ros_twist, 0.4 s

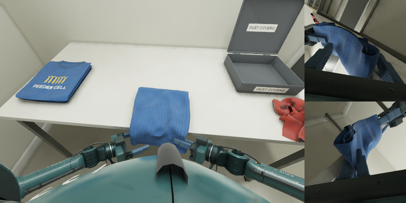R 364 -72 795, 43 84 -33, -67 54 52, 8. L 368 83 764, 51 -84 -18, 80 54 -26, 90. Base. Head 6 49. Camera 107 8 1323, 66 7 -75, 10 -99 0

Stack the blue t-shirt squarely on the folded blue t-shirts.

right_twist: {linear: {x: 0.000, y: 0.000, z: 0.000}, angular: {x: 0.00, y: 0.00, z: 0.00}}
right_gripper: {position: 0.000}
left_twist: {linear: {x: 0.000, y: -0.024, z: 0.000}, angular: {x: 0.00, y: 0.00, z: 0.00}}
left_gripper: {position: 0.090}
cmd_vel: {linear: {x: 0.000, y: 0.000}, angular: {z: 0.000}}
head: {pan: 0.00, tilt: 0.00}
